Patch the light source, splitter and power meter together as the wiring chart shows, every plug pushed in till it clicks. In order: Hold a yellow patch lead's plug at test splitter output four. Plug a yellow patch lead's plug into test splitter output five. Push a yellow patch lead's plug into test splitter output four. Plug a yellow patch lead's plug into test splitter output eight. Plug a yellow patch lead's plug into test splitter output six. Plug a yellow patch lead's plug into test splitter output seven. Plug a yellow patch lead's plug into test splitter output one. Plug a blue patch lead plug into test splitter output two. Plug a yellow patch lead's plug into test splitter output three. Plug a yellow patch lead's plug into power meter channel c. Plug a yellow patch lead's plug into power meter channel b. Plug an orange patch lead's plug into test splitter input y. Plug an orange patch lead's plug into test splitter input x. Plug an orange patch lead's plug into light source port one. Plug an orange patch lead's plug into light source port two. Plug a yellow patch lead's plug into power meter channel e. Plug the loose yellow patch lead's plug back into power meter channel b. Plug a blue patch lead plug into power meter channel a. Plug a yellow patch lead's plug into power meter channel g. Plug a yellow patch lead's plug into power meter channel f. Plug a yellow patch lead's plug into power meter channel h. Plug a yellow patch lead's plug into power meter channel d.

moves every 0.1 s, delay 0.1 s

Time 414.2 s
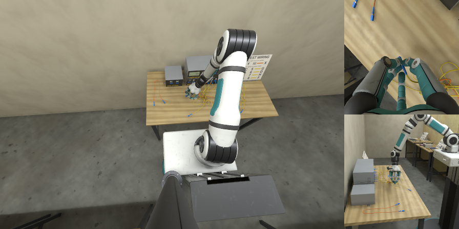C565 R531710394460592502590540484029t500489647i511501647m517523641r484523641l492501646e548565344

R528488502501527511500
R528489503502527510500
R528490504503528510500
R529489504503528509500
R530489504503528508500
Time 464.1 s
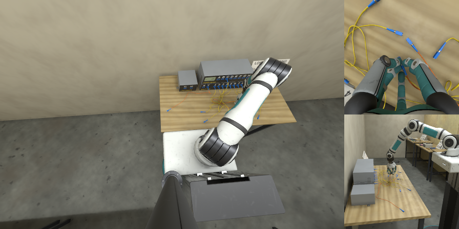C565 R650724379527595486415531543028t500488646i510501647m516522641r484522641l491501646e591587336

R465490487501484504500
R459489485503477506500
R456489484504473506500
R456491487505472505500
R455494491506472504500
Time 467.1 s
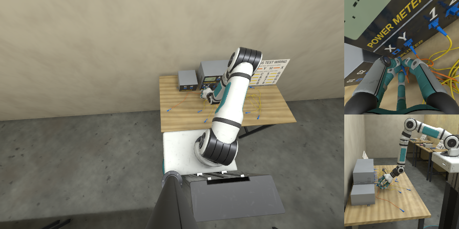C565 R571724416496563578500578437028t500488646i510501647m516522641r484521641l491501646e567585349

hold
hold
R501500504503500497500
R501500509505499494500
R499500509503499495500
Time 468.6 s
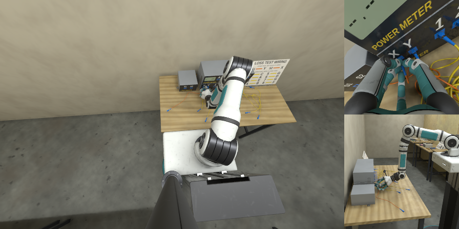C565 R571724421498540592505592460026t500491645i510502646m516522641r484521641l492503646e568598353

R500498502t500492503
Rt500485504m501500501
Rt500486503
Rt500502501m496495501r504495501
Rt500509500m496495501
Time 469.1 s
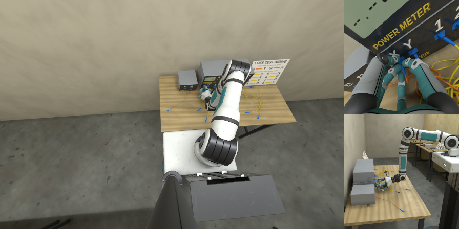C565 R571724422498533594505594467035t500478648i510502646m517522641r484521641l492502646e569602353

Rt500510500m496495501r504495501
Rt500508498m496495500r504495500
Rm496495500r504495500
Rt500505498m496495500r504495500
Rt500507497m496495500r504495500
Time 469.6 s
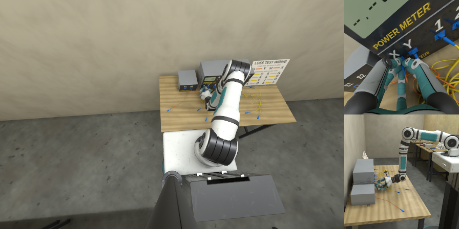C565 R571724422498533594505594467017t500489648i510502646m511516643r489515643l492502646e569602353

hold
Rt500503499m497494500r503494500
Rt500505498m497494500r503494500
Rt500507497
Rt500510494m497494499r503494499l509498496
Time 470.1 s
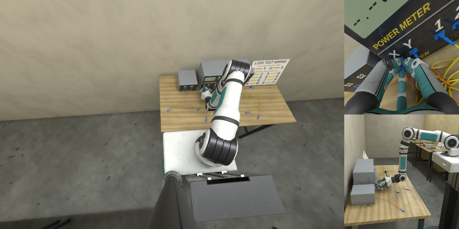C565 R571724422498533594505594467013t500489648i510501647m509513646r491513646l492501646e569602353

Rt500511493m497494500r503494500
Rt500513491
hold
hold
hold
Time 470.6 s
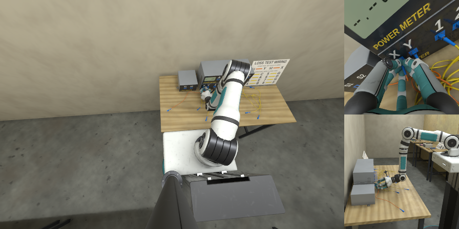C565 R571724422498533594505594467010t500492646i510501647m508513649r492513649l492502646e569602353

R500498505
R499498507
R499498508
R499499508t500497503m495491496r504493497
Rt500494505m496490496
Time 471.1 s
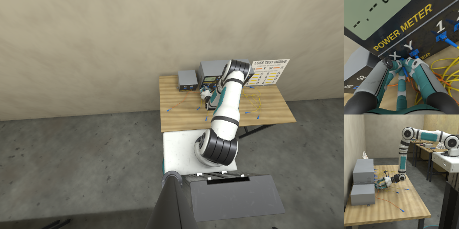C565 R571724423498533594505594467008t500495644i511502647m508513649r492513649l491501646e569602353

hold
Rt500495503m496492496l509500495
Rt500496502l509500495
Rt500497501
R500498503500500500500
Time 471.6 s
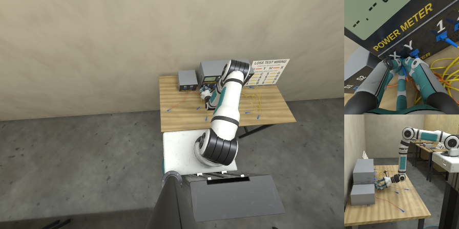C565 R571724423498533594505594467009t500491648i511500647m508511649r492511649l491499646e568603354

R501499500
R501499500t500503498
Rt500506496
Rt500508494i490501495
Rt500509494
R500499500t500497498i506498501m504505501r496505501l494498501
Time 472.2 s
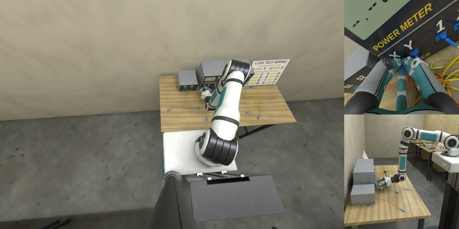C565 R571724422498533594505594467008t500490647i511499647m508511649r492511649l491498647e569602353

Rt500492499
Rt500491499i506497500m504505500r496505500
Rt500489500i506497500m504505500r496505500l494497500
Rt500493502i505497500m504505500r496505500l494497500
Rt500497503i502498500m504505500r496505500
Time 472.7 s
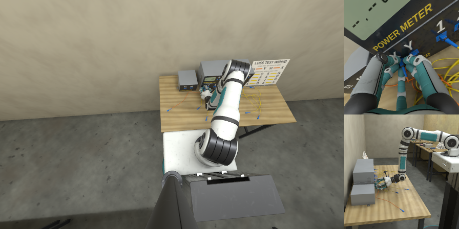C565 R571724422498533594505594467023t500481645i517497647m512516649r488516649l485496647e569602353

Rm504505499r497505499l498499500
Rt500498503m504505499r497505499
Rm504505499r497505499
Rt500496503m504506500r496505499
Rt500495502r496505499
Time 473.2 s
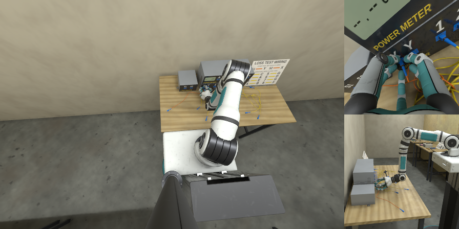C565 R571724422498533594505594467035t500481647i520495647m517523648r483523648l481494647e569602353

Rt500494501r498503499
Rt500493500r499502499
Rt500492500
R500499499
R501500494
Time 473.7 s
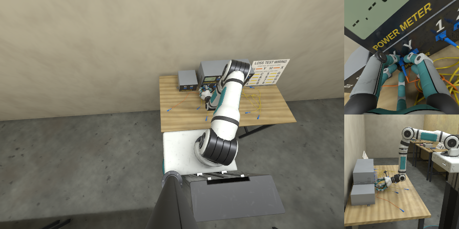C565 R571724422498533594505594467043t500479645i520495647m520527648r480528647l481494647e569603353

R501501491t500497503
R501501493t500503502
R500500497t500506500i500499499m500501499
Rm501501499
Rt500503499
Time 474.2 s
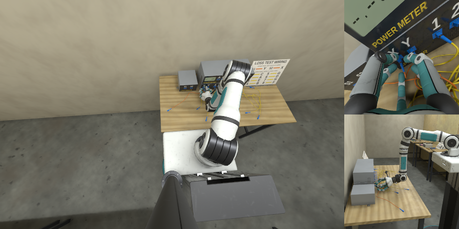C565 R572725420498533594505594467045t500476648i519495647m520527648r480528647l481494647e570603352

hold
Rt500501499
R501499500
hold
R500500500
hold
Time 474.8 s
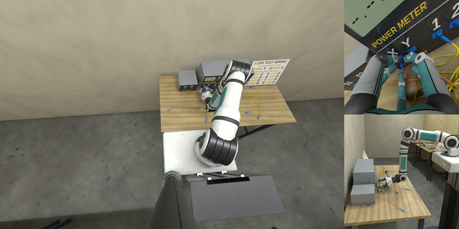C565 R572725420498533594505594467043t500480646i520494647m520527647r480528647l481494647e570603352

hold
hold
Ri493502499l509503497
Ri492502498
Ri492502498l509502497
Ri491503497l509502497
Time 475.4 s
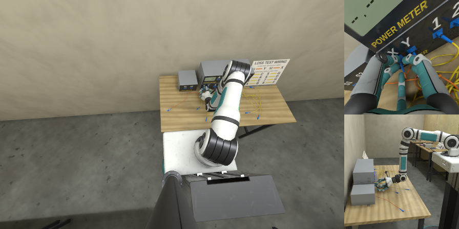C565 R572725420498533594505594467043t500480646i514496645m520527647r480528647l488497645e570603352

Ri491503496l509503496
Ri491503496l509503496
Ri490503495l510503494
hold
hold
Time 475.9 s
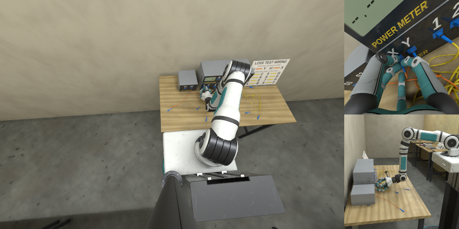C565 R572725420498533594505594467044t500480646i509498645m521528647r480528647l492499644e570603353

R500498500l510501494
R500498501
R500498501i491501495
hold
hold
Rt500509501m496495501r504495501
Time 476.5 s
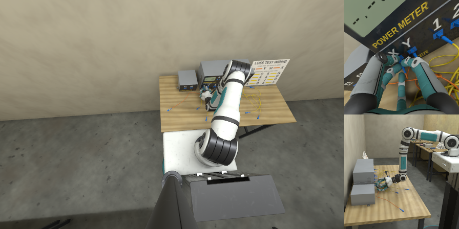C565 R572725420498533594505594467044t500480646i509499645m521528647r480528647l492500644e570603353

hold
Rt500509500m496495501r504495501
Rt500506499m496495501r504495501
Rm496495501r504495501
Rm496495501r503495501
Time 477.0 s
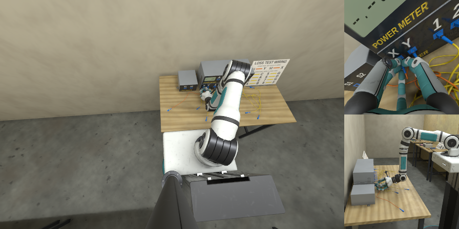C565 R572725420498533594505594467027t500489648i509499645m516521649r485522648l492500644e570603353

Rt500504498m496495500r503495500
hold
hold
hold
R499498503
R498498506
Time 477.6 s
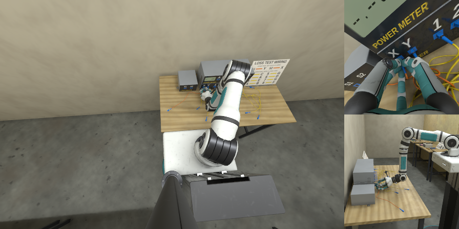C565 R572725421498533594505594467017t500491647i509499645m512516649r488516649l492500644e570603353

R498498507
R499498508
Rt500499501m496494500r504495500
Rt500498501m496494499
Rm495493498r504495499
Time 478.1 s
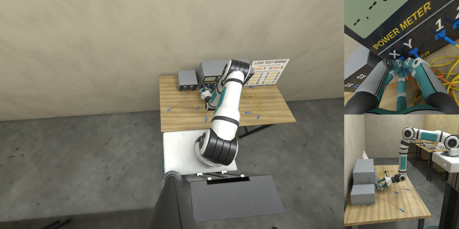C565 R571724422498533594505594467014t500493646i509502643m511515649r489516649l493502643e569602354

Rt500498501m495492497r505492497
R499498507
R499497508t500501500m496493497
R499497509
R499497509
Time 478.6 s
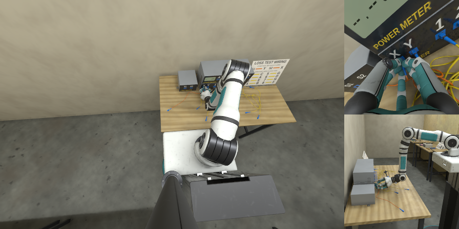C565 R571724422498534594504594466011t500490648i509501644m508513650r491512650l493501643e568602354

R499497509t500502498
Rt500504497
hold
Rt500504497
R499497510t500504498
R499497511501500500500
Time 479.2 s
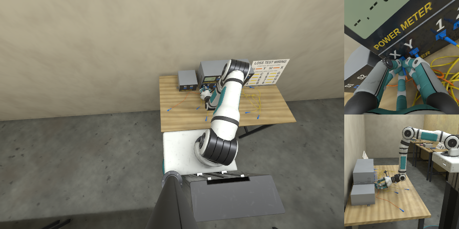C565 R571724422498534594504594466009t500493646i509501644m508513650r491512650l493501643e568602354

R500497512501500503500
R500499508500500505500
R500499507501499501500
R499499507501499495500
R499499507501500492500
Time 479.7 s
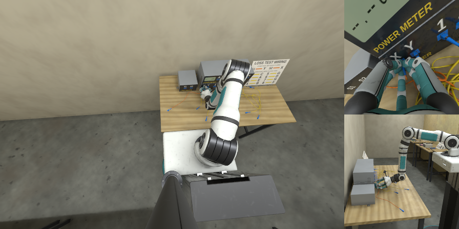C565 R571724424497533594502594467009t500493646i509501644m508513650r491512649l493500643e568602354

R499499507501500493500
R500499507501500499500
R500499507501500504500
R500498507500500504500t500499501
Rt500498502
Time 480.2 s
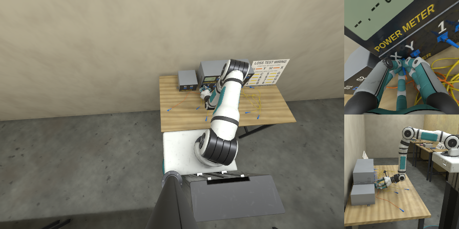C565 R571724424499533594505594467009t500493646i509501644m508513650r492512649l493500643e567602354

Rt500498502
Rt500498502
R500499506
R500499504t500497501
R500499502
R500499499500500500500
R501498497t500501499
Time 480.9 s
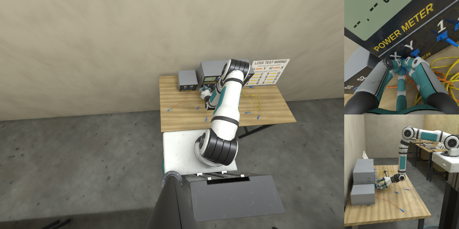C565 R571724423499534594504594466009t500491647i509500644m508512650r492511649l493499643e568602353

hold
R500498498i491501495l509502495
hold
hold
Rt500493500i506498500m504505501r497505501l494498501
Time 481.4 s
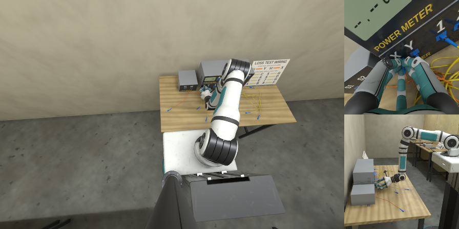C565 R571724422499534594504594466009t500490647i509499645m508511649r492510649l494498644e568601353

Rt500492499
Ri506498500m504505500r497505500
Ri506498500m504505500r496505500l494498500
Ri507497501m504505500r496505500l494498500
Ri506497502m504505500r496505500l492497502
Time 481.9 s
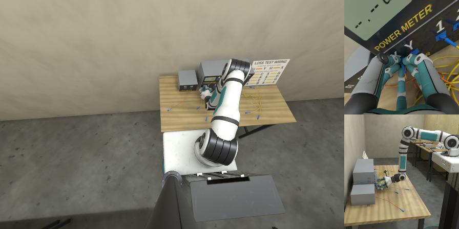C565 R571724422499534594504594466024t500482646i516496644m512517650r488516649l487496644e568601353

Rm504505499r496505499l493498503
Rm504505499r496505499
Rm504505499r497505499l498499501
Rm504505499r497505499
Rm503505499r497505499
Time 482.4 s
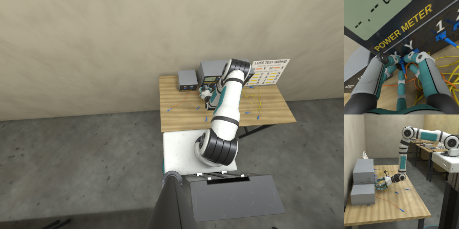C565 R571724422499534594504594466036t500482646i521494646m518524648r483524648l479493647e568601353

Rm503505499r496505499
Rm503505499r496506499
R500497496
R501491486
R502485477
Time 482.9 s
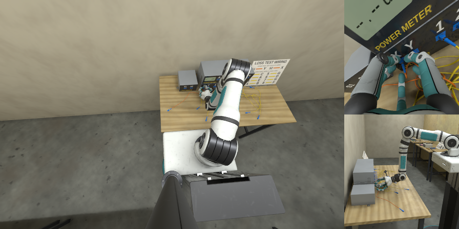C565 R571723421499534594504594466047t500482646i521494646m522531647r478531646l479493647e568601353

R502482474
R501484477500500500500
R500491487
R500497496
hold
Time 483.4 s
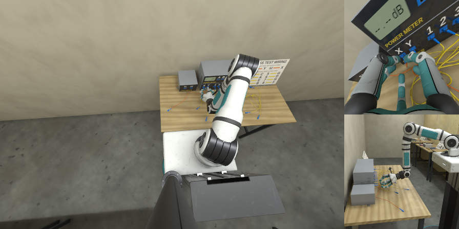C565 R572716411499534594504594466048t500482646i521494646m522531647r477531646l479493647e571593350

hold
R502493480496500500500
R503487461491500499500
R504484453489500499500
R503485453489500499500
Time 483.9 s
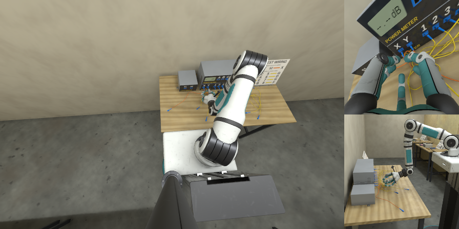C565 R572713400499542591505591458048t500482646i521494646m522531647r477531646l479493647e574587347

R503485454489500499500
R503486457490500500500
R502491473494500500500
hold
R500500499
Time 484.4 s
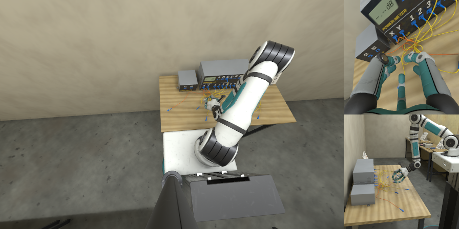C565 R574707381500556583505583444048t500482646i521494646m522531647r477531646l479493647e579571337

hold
hold
hold
R490492498500496499500t500480498i561480502m501502496r499501496l439480502
R480486498499490498500t500481492i592470483m499499492r501498492l408470482
R476485498499482496500t500489488m497496488r503496489
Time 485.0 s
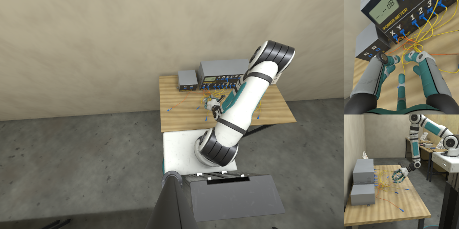C565 R572706381498556583507583444051t500477646i534490651m522531646r477531645l466489651e578570336

R476488497500475494500t500501489m496493490r505494490
R478492497501471492500t500507494m495492494r505493494
R480495498501471490500t500507498m494492498r506492498
R481498498501471490500t500505499m496495499r503495499
R482499498502471490500t500504499m496495499r503495499
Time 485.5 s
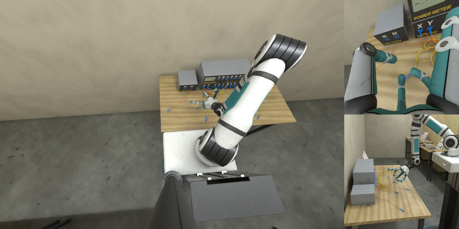C565 R559701380470558576541579455040t500472633i613464630m516522633r484523633l388463629e577563332

R483499498503472489500t500505500m497496500r503495500
R483498499503472488500t500506500m498497500
R483498499504473488500t500504498i499500501m498498498r502498498l501501501
R484499499504473488500t500501500i500499500m499499500r501499500l500501500
R484499498504473488500t500501499m499499499r501499499
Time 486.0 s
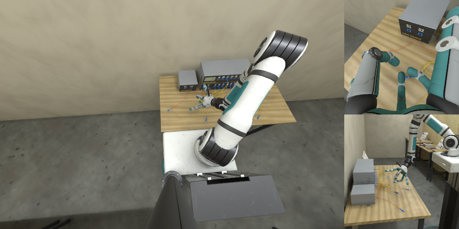C565 R548701379449564557573568489025t500479632i613464629m512517632r488516632l388463629e574560331

R484498499505473489500t500504498i498500502m498497498r503497498l503501502
R484499498505473489500t500500501i500500499m500499500r500499500l500499500
R485499499506473488500i501500499m501501501r499501501
R485498499506473488500t500498502
R486498499506474488500l499500500
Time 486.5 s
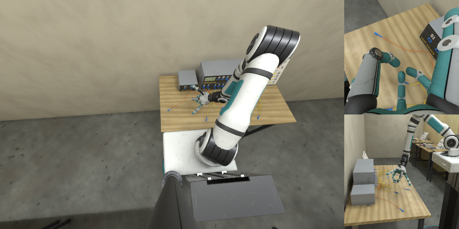C565 R540701378441573534580548536022t500480632i611463630m511515632r489515632l388463629e566557333

R486499499506474488500
R486499499506473488500
R485499498506473489500
R485499498507473489500
R486498499507473489500
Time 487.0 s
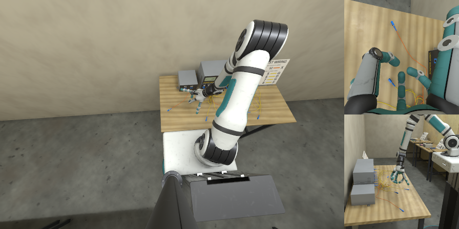C565 R532701377446583514559525576024t500480633i613463629m512516632r488516632l387463629e556554334

R486498499507474490500
R486499498507474490500
R486499498507473490500
R485499499507472490500
R485499498507473491500
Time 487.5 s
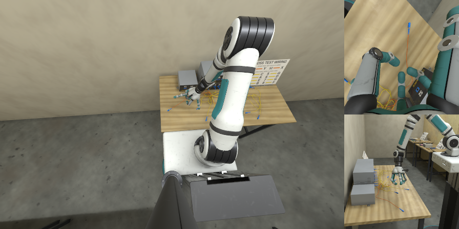C565 R525701377460592502516505599024t500480633i613463629m512516632r488516632l387463629e545551333

R486499498507473491500
R486499497508472491500
R486498498508472492500
R486498498507473492500
R486499498507473493500
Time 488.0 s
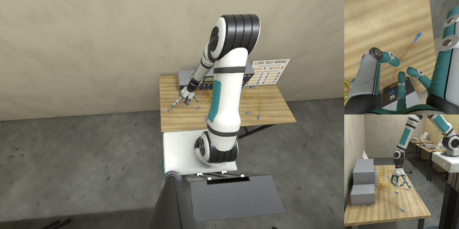C565 R517701376477597498464493593024t500480633i613463629m512516632r488516632l387463629e535549331

R485499498507472493500
R486499497507472493500
R486499497507472493500
R486499497507472494500
R486499497507472495500
